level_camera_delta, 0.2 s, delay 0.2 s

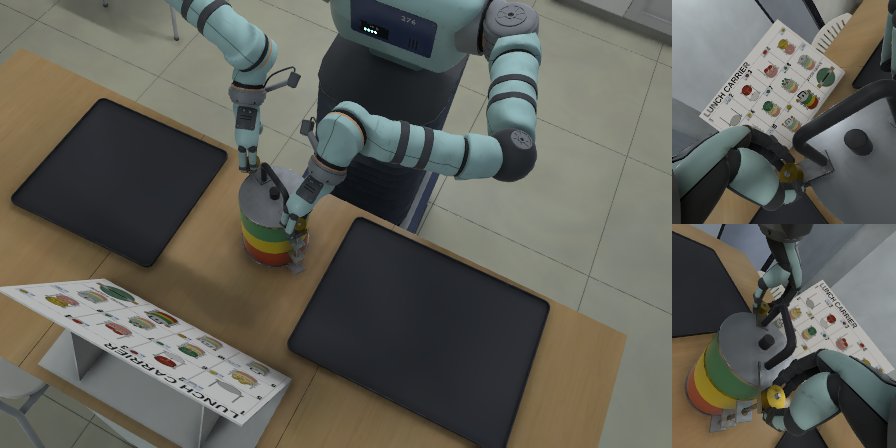R -83 941 669, 0 100 0, -13 0 -99, 22, tips 13 23 104, 21 58 106, 6 57 106. L 11 941 536, 1 100 0, 59 0 80, 21, tips 15 -25 104, 20 -58 105, 5 -59 105. Base. Camera 1125, 7 87 49, 100 -8 0

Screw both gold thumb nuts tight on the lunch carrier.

R500500500500500500483t501513496i498491497m500493497 L501500500501530501483t501486496i499506498m500506498 B500500500
